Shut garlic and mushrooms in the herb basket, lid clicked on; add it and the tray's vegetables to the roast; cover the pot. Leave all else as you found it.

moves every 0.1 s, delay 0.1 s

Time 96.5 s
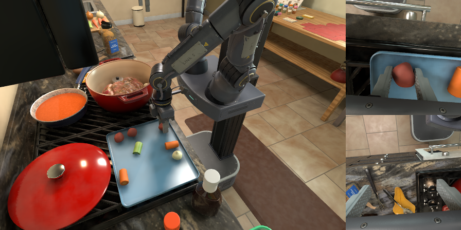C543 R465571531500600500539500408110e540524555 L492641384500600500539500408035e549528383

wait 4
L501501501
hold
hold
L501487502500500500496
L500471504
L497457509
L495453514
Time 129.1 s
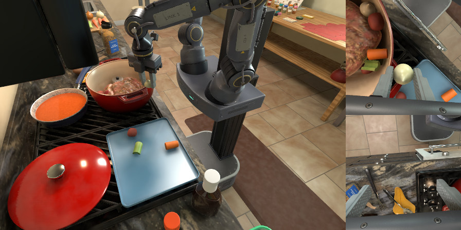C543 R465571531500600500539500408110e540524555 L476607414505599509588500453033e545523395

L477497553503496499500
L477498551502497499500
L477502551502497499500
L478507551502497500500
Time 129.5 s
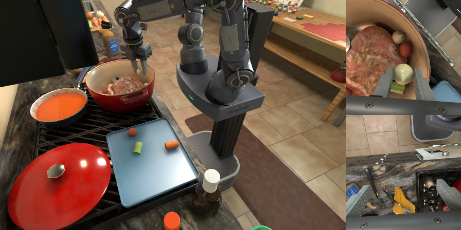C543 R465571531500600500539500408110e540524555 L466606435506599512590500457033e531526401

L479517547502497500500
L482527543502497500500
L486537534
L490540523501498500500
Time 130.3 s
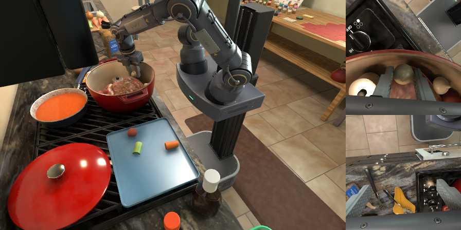C543 R465571531500600500539500408110e540524555 L455630459507599516593500463033e510537413

L501516500
hold
hold
hold
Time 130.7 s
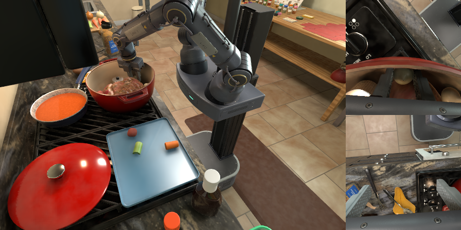C543 R465571531500600500539500408110e540524555 L455635460506598516593500463033e509539413

L502501498499500500511
hold
hold
hold
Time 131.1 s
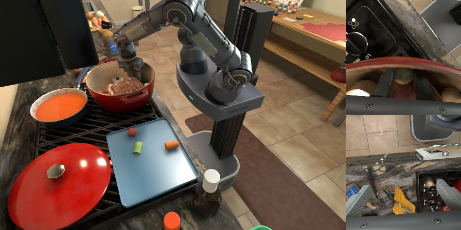C543 R465571531500600500539500408110e540524555 L455635460506598516593501463033e509538413

hold
hold
L501498499
L501485498
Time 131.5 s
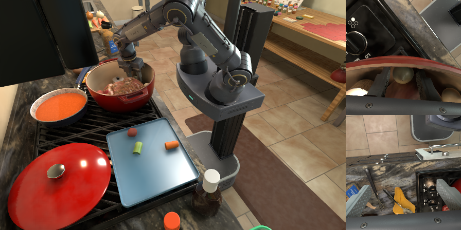C543 R465571531500600500539500408110e540524555 L455635459506598516593500463043e509538413

L501470496
L502457489499499500500
L504452482498498500500
L506457471498497500500
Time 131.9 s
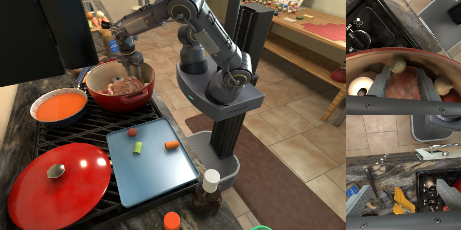C543 R465571531500600500539500408110e540524555 L456622456506599515593500464044e516533410

L507465461498497500500
L508475452498496500500
L509485448497496500500
L509493445497496501500
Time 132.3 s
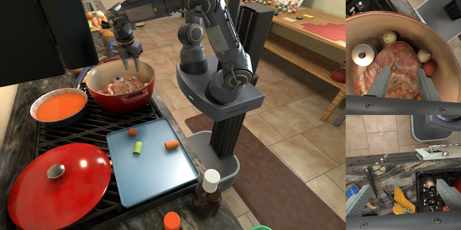C543 R465571531500600500539500408110e540524555 L458609439505599513595500469044e527528403

L509498445497496501500
L509500445497495500500e515500480
L510500446497495500500e513501481
L510500444497495500500
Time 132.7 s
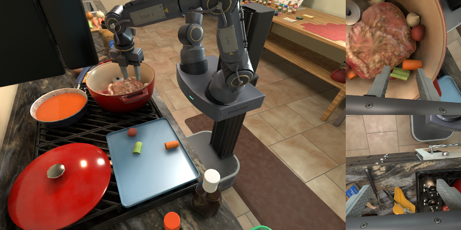C543 R465571531500600500539500408110e540524555 L462608415503599510597499475044e535526395

L510500444497496501500
L509500444497495501500
L509501444497495501500
L509504444497496500500
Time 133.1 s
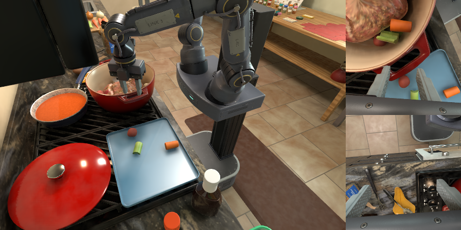C543 R465571531500600500539500408110e540524555 L465608391501600507598500482044e541527390

L509509446497496500500
L509517450497496500500
L508525454497496501500
L506532465497497501500
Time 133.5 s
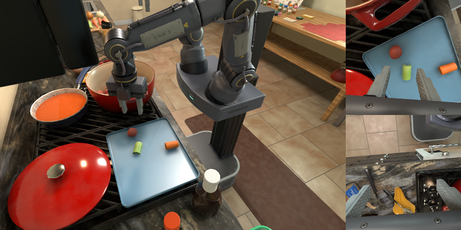C543 R465571531500600500539500408110e540524555 L469613369501600503599499487044e541529385

L505536476498497500500
L503535488498498500500
L501531495498498501500
L501518500
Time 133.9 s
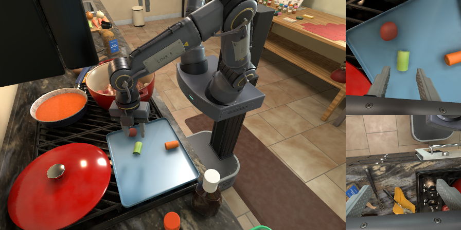C543 R465571531500600500539500408110e540524555 L470628359501600500600500491044e537533381

hold
hold
hold
L499508502
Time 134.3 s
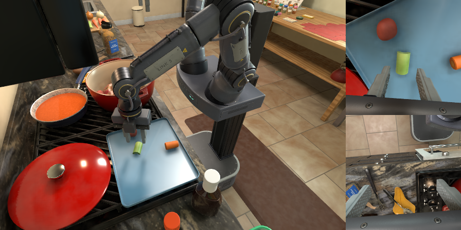C543 R465571531500600500539500408110e540524555 L470631359500600500600500491044e536533381

L499517502
L499521502
L500519502e490512491
L501516502
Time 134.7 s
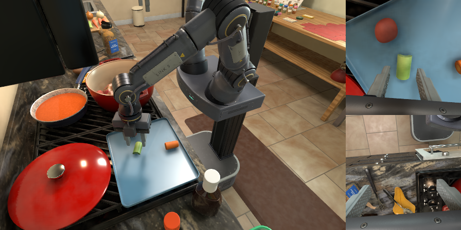C543 R465571531500600500539500408110e540524555 L469637359500600500600500491044e533536380

L501513501
L500507502
hold
hold
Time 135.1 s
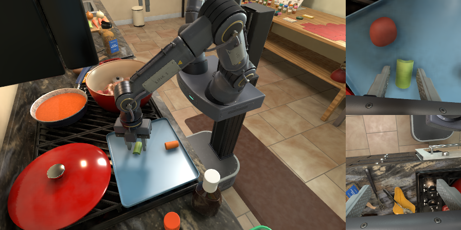C543 R465571531500600500539500408110e540524555 L469642359500600500600500492044e532538378

L501499501
hold
hold
hold
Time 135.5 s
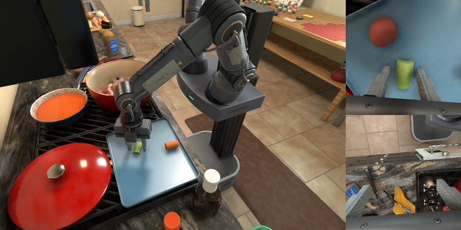C543 R465571531500600500539500408110e540524555 L469642359500600500600500491044e532538378

hold
hold
L501500501500500500479
hold
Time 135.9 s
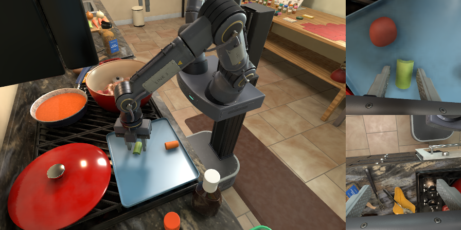C543 R465571531500600500539500408110e540524555 L469642359500600500600500491044e532538378

hold
L500499501
hold
hold
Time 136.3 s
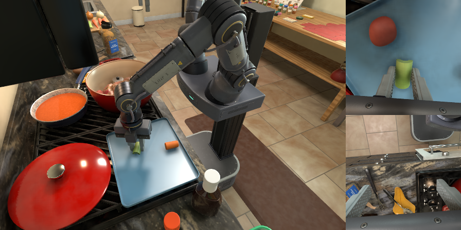C543 R465571531500600500539500408110e540524555 L469642359500600500600500492026e532538378

hold
hold
L501484502500500500506
L501468502
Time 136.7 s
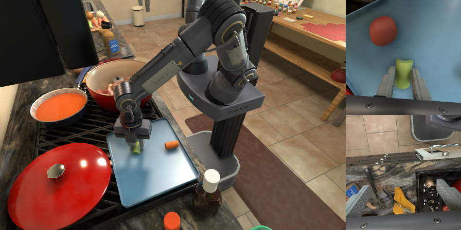C543 R465571531500600500539500408110e540524555 L469642359500600500600500492026e533537379

L500454503
L499451506
L494452516500501499500
L488456528
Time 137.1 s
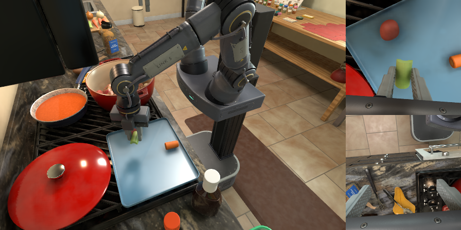C543 R465571531500600500539500408110e540524555 L469623360500600500600500491025e538531383

L482466538500501500500
L479475546
L478482551500501500500
L477483551
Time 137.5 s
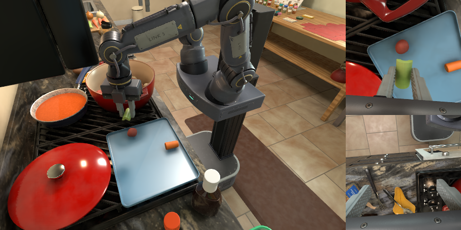C543 R465571531500600500539500408110e540524555 L461610376500600500599500490025e536529390

L477484551
L477485551500501500500e478505513
L478493550e475508512
L479504546
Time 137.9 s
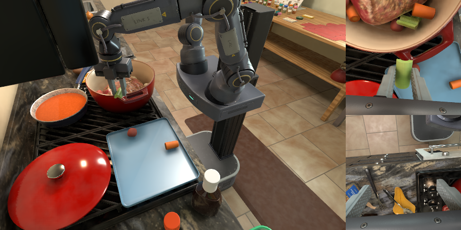C543 R465571531500600500539500408110e540524555 L452604397500600500599500489025e528530396

L485523535
L492538520
L498542507500501501500
L500538502
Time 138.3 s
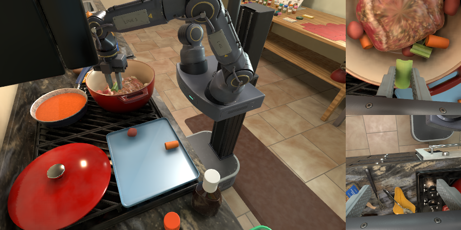C543 R465571531500600500539500408110e540524555 L446615409501600500599499488025e520533399

L501530501
L501524501
L501514501
hold
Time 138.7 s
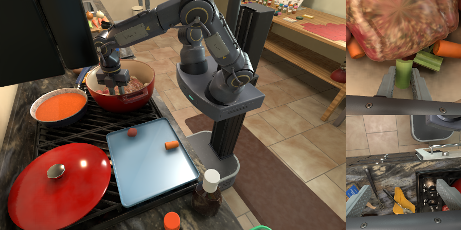C543 R465571531500600500539500408110e540524555 L446626409500600500599500488025e517536398

hold
hold
L500499502500500500528
hold
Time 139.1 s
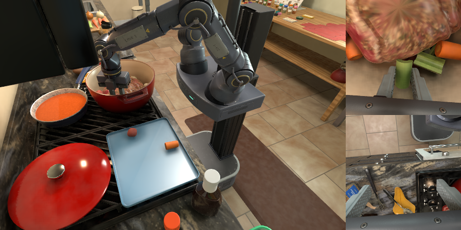C543 R465571531500600500539500408110e540524555 L446627409500600500599500488025e517536398

hold
L501500501
hold
hold
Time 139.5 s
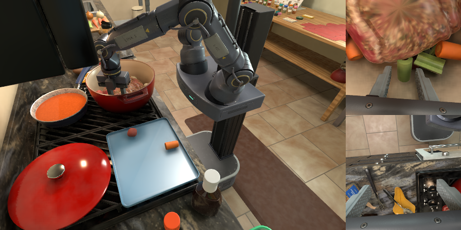C543 R465571531500600500539500408110e540524555 L446627409500600500599500488053e517536398

hold
hold
L501491502
L501477502
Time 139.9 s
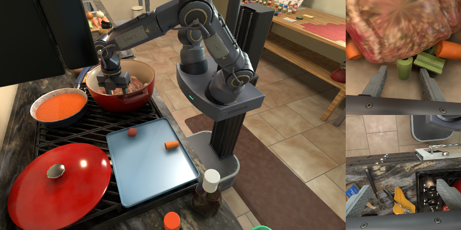C543 R465571531500600500539500408110e540524555 L446627409500600500599500488053e518535398

L501461501
L502452500
L506455490
L514467475
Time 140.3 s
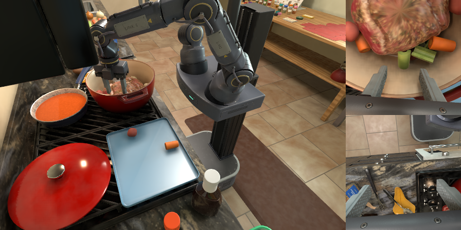C543 R465571531500600500539500408110e540524555 L446610408500600500599500488053e524531399

L522488461
L525507456
L525520454e515503478
L524527457
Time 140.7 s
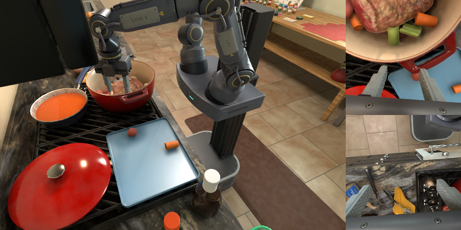C543 R465571531500600500539500408110e540524555 L455607391500600500599500488053e532529392

L521531464
L515535474
L510537483
L505535493
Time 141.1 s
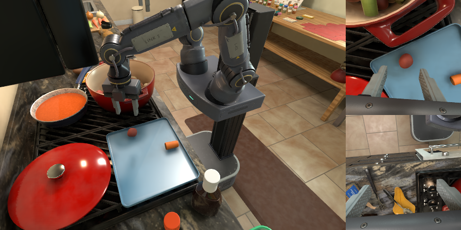C543 R465571531500600500539500408110e540524555 L462621377500600500599500488053e534531387

L502525499
L501513501
hold
hold
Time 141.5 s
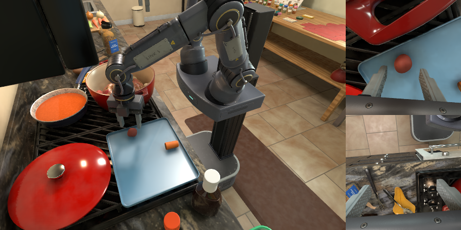C543 R465571531500600500539500408110e540524555 L463630376500600500599500488053e532533386

hold
hold
hold
hold
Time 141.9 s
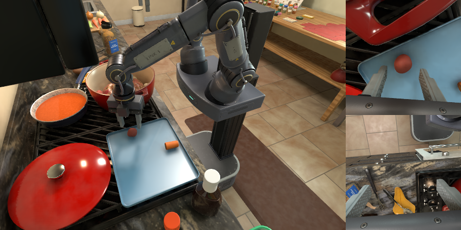C543 R465571531500600500539500408110e540524555 L463630376500600500599500488053e532533386

L500499502
hold
hold
L501500502
